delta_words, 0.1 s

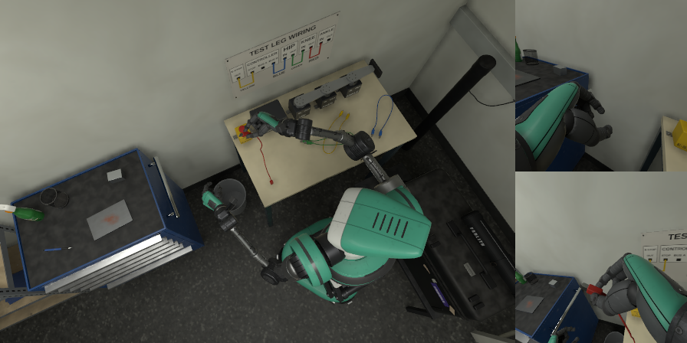R -102 1082 514, -76 60 -26, -41 -12 90, 2, tips 17 34 124, 16 57 125, 6 45 63, -10 43 56, -22 42 51. L -288 1421 408, 2 63 77, 91 31 -28, 12, tips 15 -28 125, 15 -66 125, 6 -44 74, -10 -40 66, -22 -39 59. Base. Camera 1620, -6 95 32, 100 6 0

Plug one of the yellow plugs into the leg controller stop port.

R right 0 close 2t501511496i502489496m500500500r500500500l500500500 L open 1t500500500i501500500m500500501r500500500l501500500 B500500500
